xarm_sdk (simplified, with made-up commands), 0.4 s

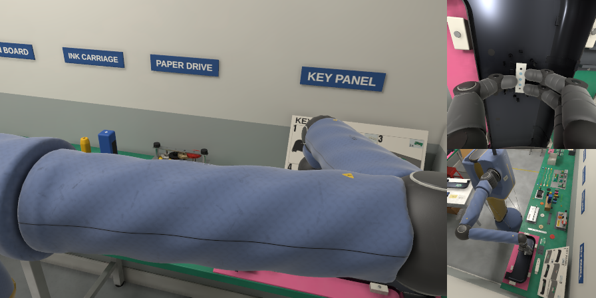R 614 -658 15, 10 1 -99, 99 9 10, 11, tips 0 -19 159, 15 14 159, -15 14 160. Base. Camera -143 -681 680, 84 29 -45, 33 -94 2
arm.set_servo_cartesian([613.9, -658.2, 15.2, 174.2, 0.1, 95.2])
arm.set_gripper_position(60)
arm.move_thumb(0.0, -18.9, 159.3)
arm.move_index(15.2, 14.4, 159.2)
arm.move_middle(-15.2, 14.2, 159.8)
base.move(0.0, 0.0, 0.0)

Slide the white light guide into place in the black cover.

arm.set_servo_cartesian([613.9, -658.2, 15.0, 174.2, 0.1, 95.2])
arm.set_gripper_position(76)
arm.move_thumb(0.0, -21.4, 159.3)
arm.move_index(15.2, 16.4, 159.4)
arm.move_middle(-15.2, 16.3, 159.9)
